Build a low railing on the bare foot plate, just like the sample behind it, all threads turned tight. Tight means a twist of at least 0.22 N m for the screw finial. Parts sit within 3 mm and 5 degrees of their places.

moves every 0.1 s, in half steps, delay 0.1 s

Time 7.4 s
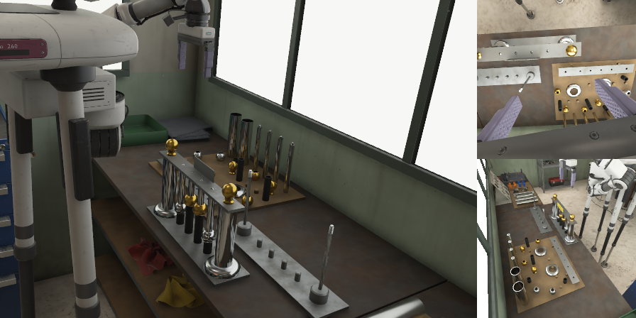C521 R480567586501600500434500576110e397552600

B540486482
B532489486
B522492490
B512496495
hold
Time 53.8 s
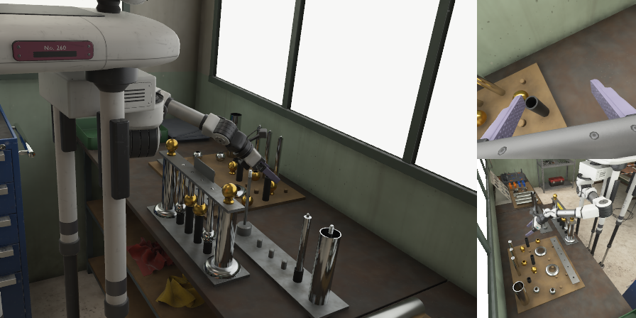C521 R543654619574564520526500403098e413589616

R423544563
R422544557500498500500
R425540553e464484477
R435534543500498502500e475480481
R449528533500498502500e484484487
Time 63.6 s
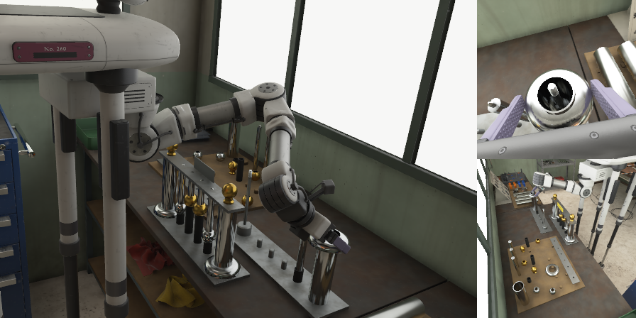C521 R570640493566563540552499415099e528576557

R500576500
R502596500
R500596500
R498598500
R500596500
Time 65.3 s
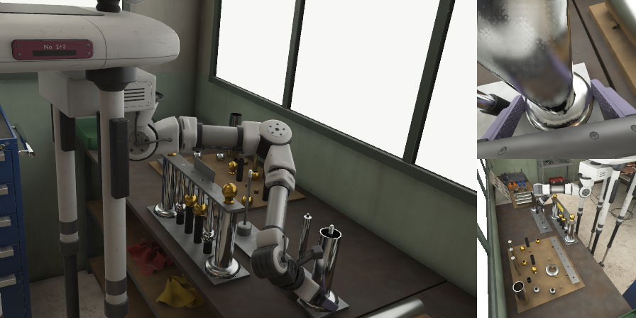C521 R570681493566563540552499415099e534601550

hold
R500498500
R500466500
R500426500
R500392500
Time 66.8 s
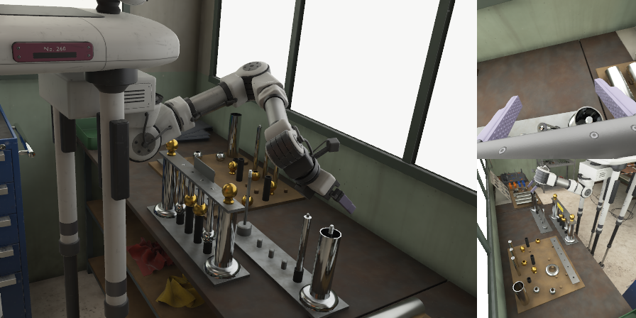C521 R572620510565564541554499416110e519566571

R504524633500496500500
R500524632500496500500e421520597
R496524633500494500500e419544597
R492524633500494502500e412544590
R490524632e400528577
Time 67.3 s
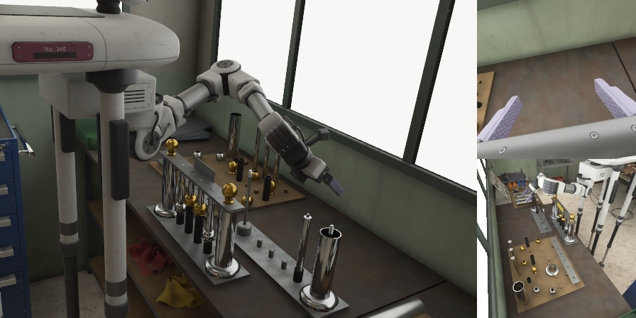C521 R572626545563565543557499418110e499571599

R486524632500496500500e394516566
R480524631500496500500
R476524630500496502500
R472522629500496502500
R468522628500496500500e391512527
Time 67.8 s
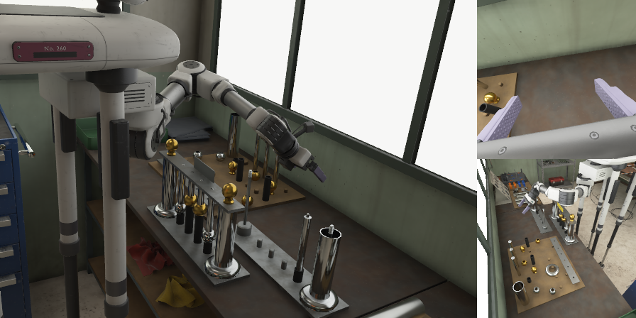C521 R568633581560566545560500420110e471577616

R464524628500496500500e393512519
R458524627500496502500e398514512
R455524626500496502500e401514506
R451522623500496500500e404514501
R447522620498496500500e414512494
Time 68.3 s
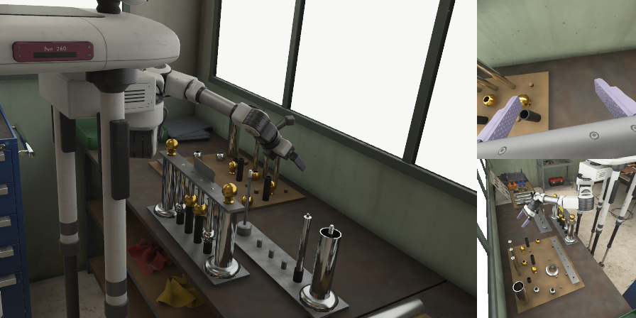C521 R557639615558567547563500422110e443581621

R444524618498496502500e418510491
R438524617500496502500e423510488
R434524616500496500500e430508485
R430522613500494500500e440500483
R427524611e446498482
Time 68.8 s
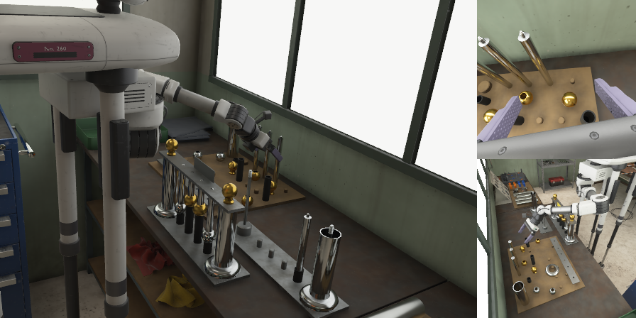C521 R543644644556567548565500424110e421583618

R423522608500496502500
R420522605
R416524603500496502500e466498486
R415524600498496500500e474492487
R411526598498494500500e478492488
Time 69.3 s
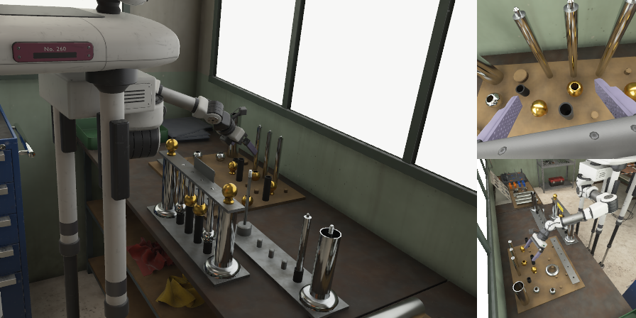C521 R520651675553569550568501427110e409583613

R408530593
R408536591500496502500
R406540589500496502500
R405540584500496502500
R409538575500496502500
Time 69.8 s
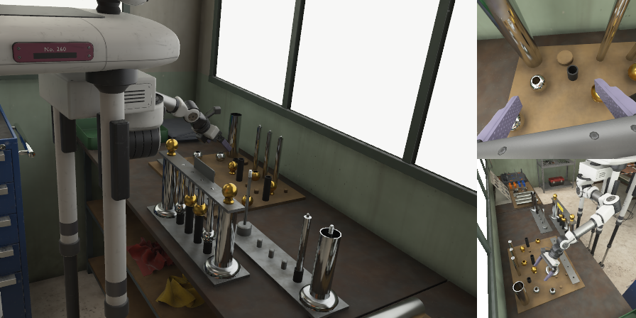C521 R495660700551569551571500430110e404585611

R419534564
R433528553
R448520539502498500500
R472510521
hold
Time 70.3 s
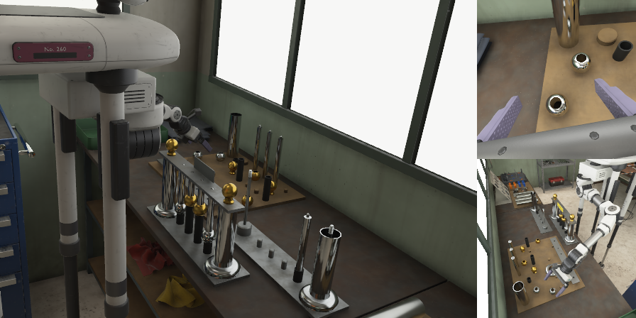C521 R477668714549570552573501431110e399601610

hold
R502500500
R502506500500500500460
R500530500500500500460
R500552500500500502460
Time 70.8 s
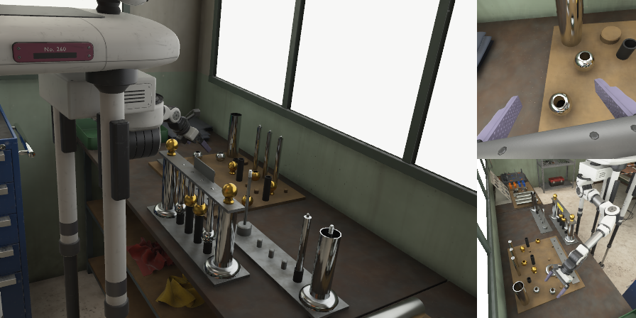C521 R477669714549570553573501431110e399602610

R500558500
R500546500500500500460
R500524500500498500470
hold
R500500500500500500500
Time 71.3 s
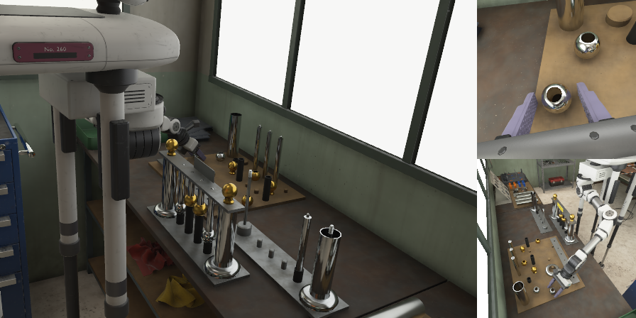C521 R477679715548570553573501432054e401609611

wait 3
R500500500500500500460
R500500500500500500460
R500500500500500500460
hold
R500500500500500500460
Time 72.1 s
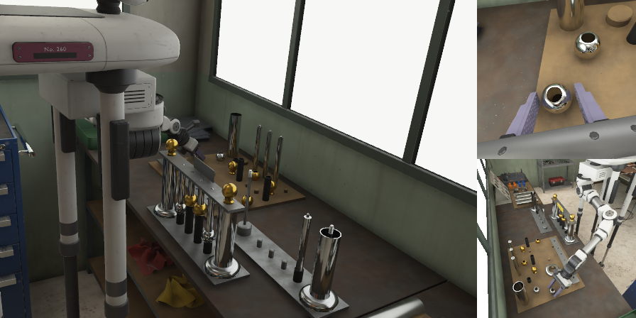C521 R476680714548570553573501432046e401609611

R500500500500500500490
R500496500500500500490
R500476500500500500490
R502452498
R513428486
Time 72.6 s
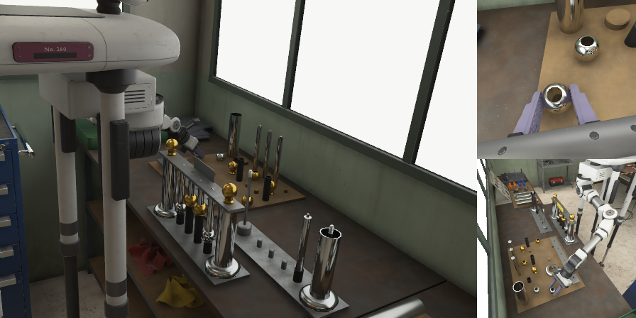C521 R477676714548570553573501432040e401608611

R528418469498502502500
R548434448495502503500
R565458433495502503500
R573474422
R574476418498504502500
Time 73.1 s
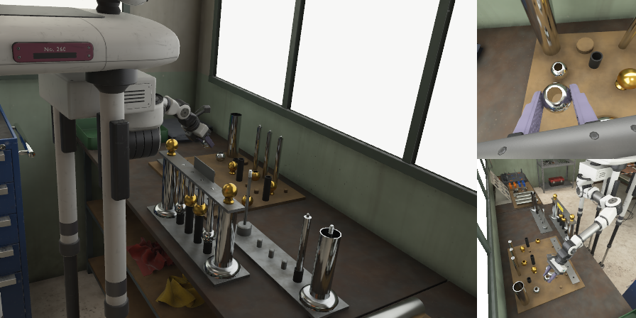C521 R488660702548572551572501431040e401589610

R570476415495504503500
R568476415
R567478415498500502500e514472499
R567478413498502502500e502504502
R565478412495502503500e507512507
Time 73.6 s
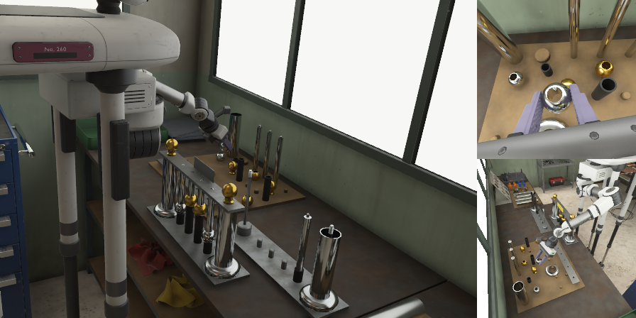C521 R506654680547574548571501429040e406574610

R563478412495502503500e517498507
R561482410e527484507
R560484407498502502500e529490509
R558484407497502504500e525516517
R556484405495502503500e529520518
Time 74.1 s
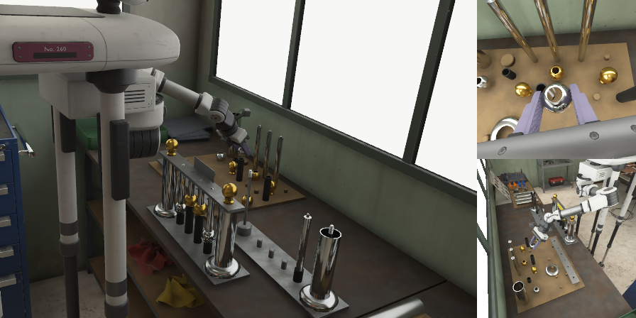C521 R523649655546576545570501428040e411574612

R554484404495502503500
R552484404497502504500
R551484402497502504500
R549484401
R547484401498502502500
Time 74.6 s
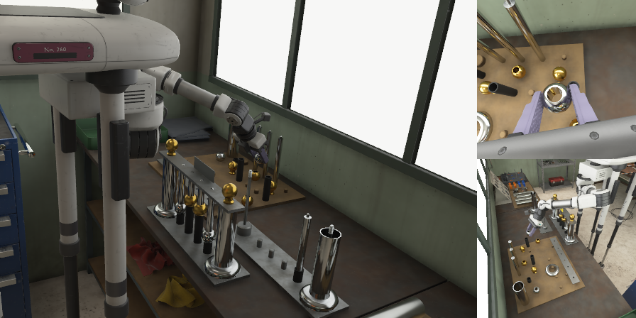C521 R537645629544579542569500427040e422575616

R545484400497504504500e564512516
R541484398495504503500e568518515
R539484397e576502508
R537484397497502504500e586486499
R538484395497502504500e593482493
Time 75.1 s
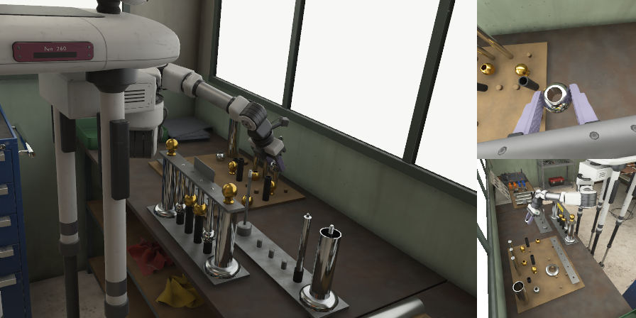C521 R547641605544581540567500426040e440575619

R534484394497502504500
R532484394497502504500
R530484394497502504500
R527484395498502502500e597520481
R525484395496502501500e596526477
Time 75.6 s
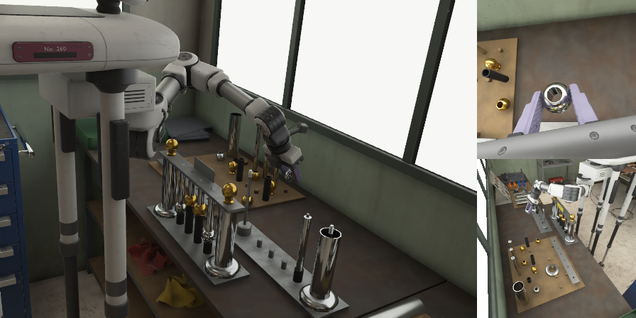C521 R557636574542583537566500425040e465571615

R524484393495502503500e596508465
R522482392497502504500
R518484391497502504500
R516484391
R516484391498502502500
